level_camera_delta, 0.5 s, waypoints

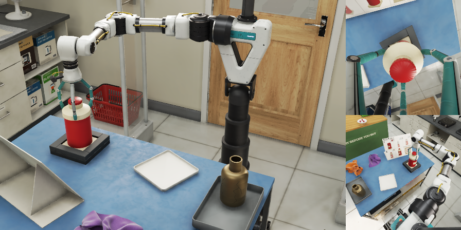R -410 941 1662, 0 100 0, -13 0 99, 117, tips 0 -65 199, 55 33 200, -57 32 199. Base. Camera 1140, 0 50 87, 100 0 0

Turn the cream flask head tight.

R500499500500418500510t500495500i505502500m497503500 B500500500
